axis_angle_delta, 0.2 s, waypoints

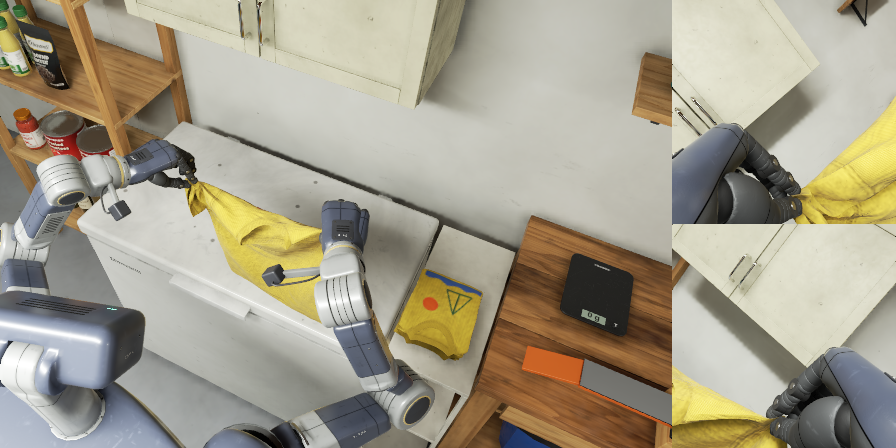R 487 -147 487, 52 24 -82, 74 35 57, 0, tips 13 42 124, 22 51 126, 2 49 125, -13 47 121, -27 49 109. L 493 175 440, 49 -21 -85, -78 32 -53, 0, tips 15 -37 126, 21 -52 126, 5 -52 125, -13 -47 122, -28 -49 109. Base. Camera -53 -373 1211, 59 24 -77, 44 -90 5

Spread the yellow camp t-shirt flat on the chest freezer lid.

right position: 0.1 -0.1 -0.1; rotation: -0.08 0.91 0.40 0.7; thumb: 0.6 3.2 -1.6; index: -0.3 -2.0 -1.0; middle: 0.3 -1.0 -0.5; ring: 0.0 0.1 0.1; little: 0.0 0.0 0.0
left position: 0.1 -0.1 -0.1; rotation: 0.51 0.85 -0.10 0.7; thumb: 0.4 -3.6 -1.7; index: -0.2 2.0 -0.9; middle: 0.0 0.8 -0.4; ring: 0.0 -0.1 0.0; little: 0.0 -0.1 0.0
base: 0.0 0.0 0.0
